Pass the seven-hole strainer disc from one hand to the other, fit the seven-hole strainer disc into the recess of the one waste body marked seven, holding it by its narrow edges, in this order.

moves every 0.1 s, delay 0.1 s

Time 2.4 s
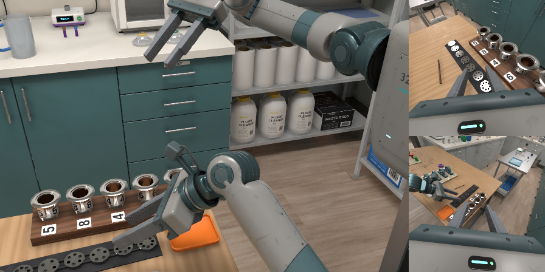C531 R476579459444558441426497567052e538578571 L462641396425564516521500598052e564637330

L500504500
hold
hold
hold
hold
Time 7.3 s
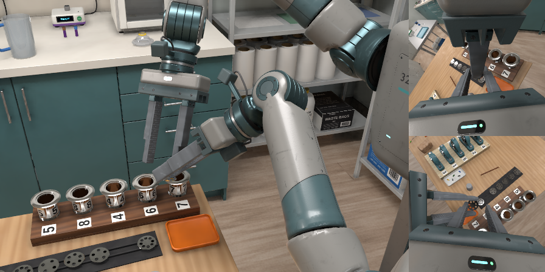C531 R481612410484586452413510548052e510520519 L482615408427567513548538579038e551608327

R502499499
L501499499
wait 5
R504504494500500500493
R506508489
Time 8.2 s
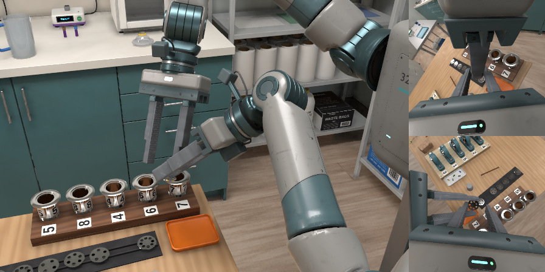C531 R481612410484586452413510548052e510520518 L482615408427567513548538579038e551609327

R507512487e492501482
R505512488e492502484
R504508492
hold
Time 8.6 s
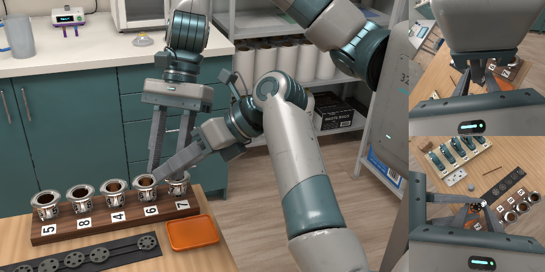C531 R482615406484586452413510548045e509520514 L482615408427567513548538579038e551609327

R502501498
hold
hold
hold
R501499500500500500497
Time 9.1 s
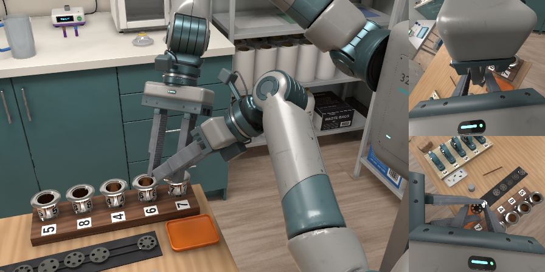C531 R482616405484586452413510548045e508520513 L482615408427567513548538579038e551609327

R502499500500500500496
hold
R502499500500500500497
hold
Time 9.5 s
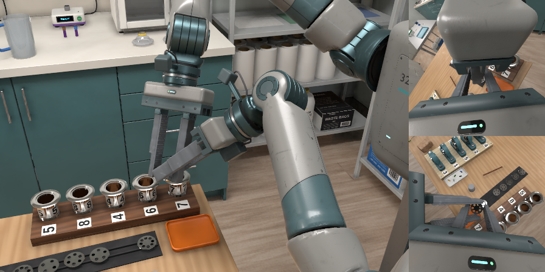C531 R482616406484586452413511548038e508520513 L482615408427567513548538579038e551609327

R501499499500500500497
hold
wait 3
L502499500500500501517
hold
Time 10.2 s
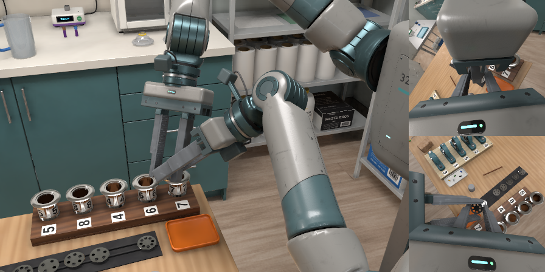C531 R482616405484586452413511548037e508520513 L481615408427567513548538579038e551609327

hold
R502499500
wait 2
L509491498e499487494
L518483497e498475489
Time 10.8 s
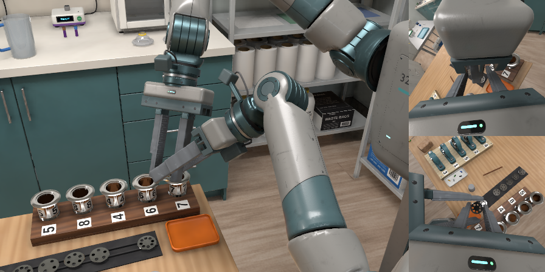C531 R482616406484586452413511548037e508520513 L482615408426566513548539579055e551609327

L528474495e498464485
L535470494500500499500e499455481
L539469490e502453478
R502500502501500500500 L540472485e506452475
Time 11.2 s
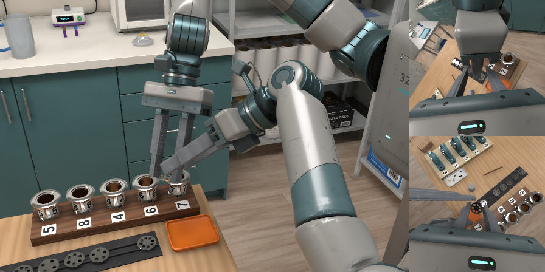C531 R482616405484586452413511548037e508520513 L488609407426566513548539579055e551600323

R504504515505500499500 L538481479e512464470
R506508530510499498500 L534490474
R509512547515499497500 L529498472
R511515558519498496500 L524503472
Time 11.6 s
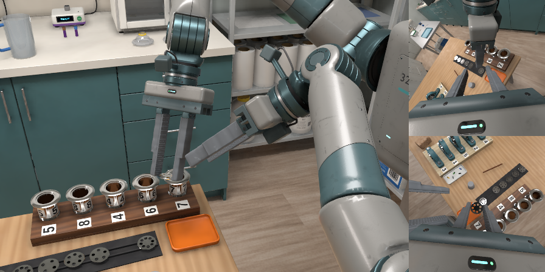C531 R483617409485588455413510548037e509520514 L499602402426566513548539579055e553587314

R512517564521498495500 L519505475
R513517564522498495500e505501511 L516505479
R512518558520498495500e503502508 L511504485
R510520550517498496500
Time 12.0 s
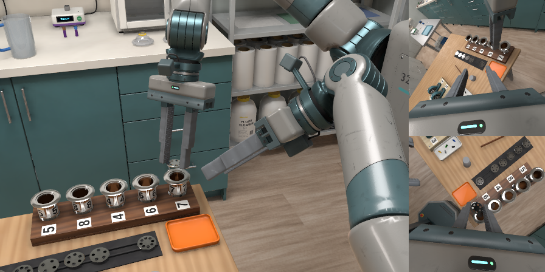C531 R486622427490596473412504548037e511520519 L506604394426567513548538579055e559588306

R507523535512499497500
R505524521
R503518509504500499500
hold
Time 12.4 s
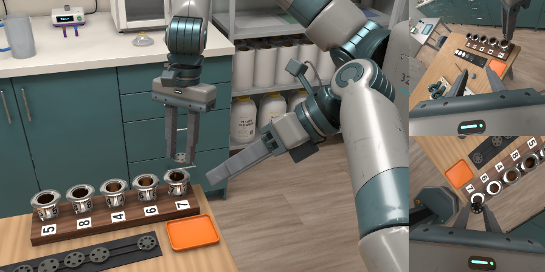C531 R488629440494599487412500547037e511521521 L507604392427567513548538579055e560589304

hold
hold
hold
hold
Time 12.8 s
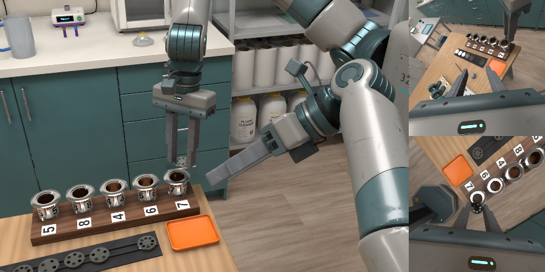C531 R488632441494599489412500547037e510521520 L507604392427567513548538579055e560589304

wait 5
R497503491
R493508483
R492512480e484508477
R494513484e485512483 L501499499
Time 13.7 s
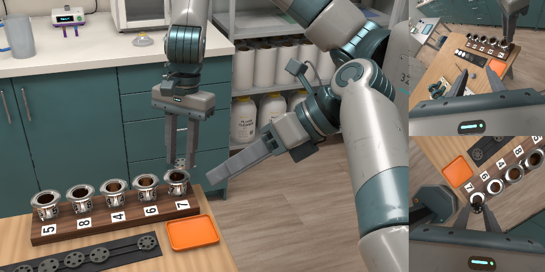C531 R487633439494599489412500547037e509522517 L507604392427567512548538579055e560589304

R497509491e489512492
hold
hold
hold
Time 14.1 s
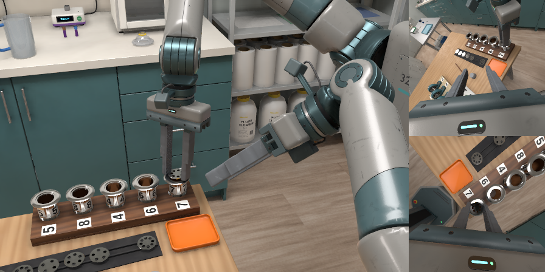C531 R485637435494599489412500547037e506524513 L507604392427567512548538579055e560589305

hold
hold
R501499499
R501499499
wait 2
R501499499500500500508
hold
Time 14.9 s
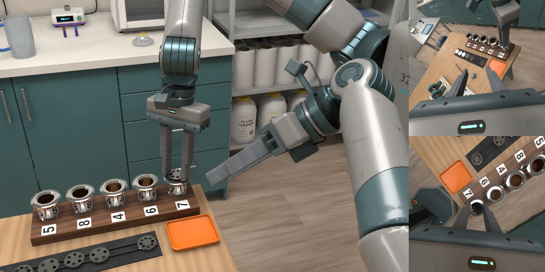C531 R485637435494599489412500547037e505525513 L507604392427567512548538579055e560589304

hold
hold
hold
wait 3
R502485500500500501525
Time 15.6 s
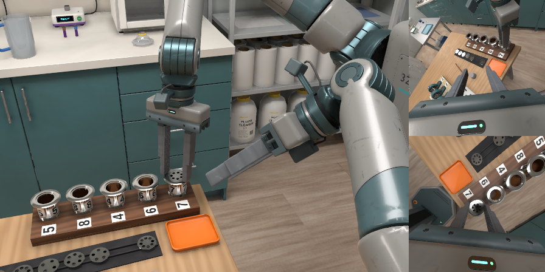C531 R485637435494599489412500547045e505525513 L507604392427567513548538579055e560589304

R503471501499500501500
R506459507494500504500
R509455514489500506500
R513457520485500508500
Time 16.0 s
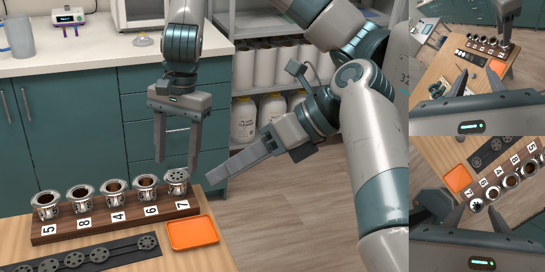C531 R486629436492599486412499547070e508522517 L507604391427567513548538579055e560589304

R514461523483500509500
R514467522483500509500
R513472519484499509500
R512476516487499507500e528546558
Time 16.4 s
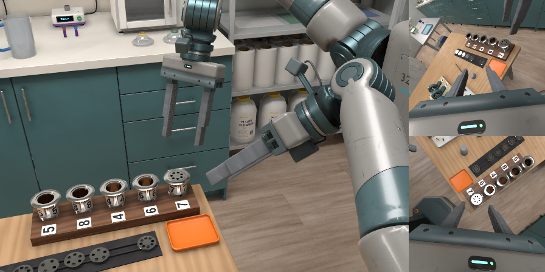C531 R489617443483593469412500547070e521527540 L507604392427567513548538579055e560589304

R510480513489499506500e524544548
R507486509493500504500e515533530
Re508518516
hold
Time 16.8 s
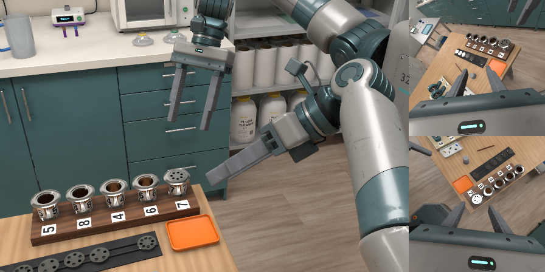C531 R492611447477588458412499547070e529540556 L507604392427567513548538579055e561589304

R502498500
hold
hold
hold
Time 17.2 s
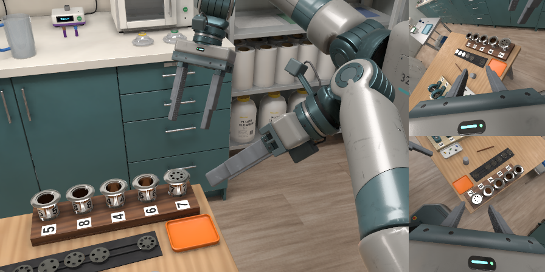C531 R492611448477588458412499547070e530542558 L507604392427567513548538579055e560589304

hold
hold
hold
hold
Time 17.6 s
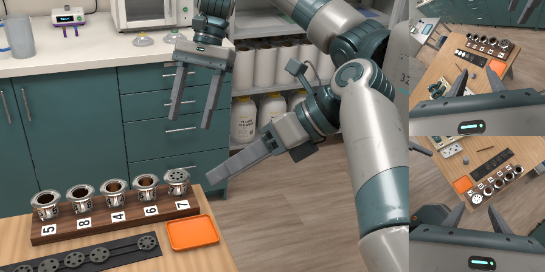C531 R492611448477588458412499547070e530542558 L507604392427567513548538579055e560589304

hold
hold
hold
